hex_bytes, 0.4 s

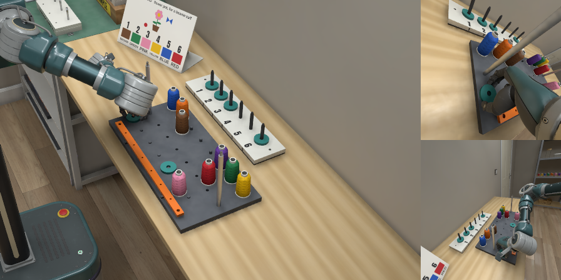R -229 1306 1585, -1 100 0, 99 1 -11, 43, tips 15 17 124, 24 74 125, 6 76 125, -10 40 63, -21 40 57. Base. Camera 2140, 2 67 75, 100 -2 0

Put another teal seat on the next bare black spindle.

7FD7F55F7800800800B4A7F47EF8008008008008008008008017FF7CB7FA8017E3800800800
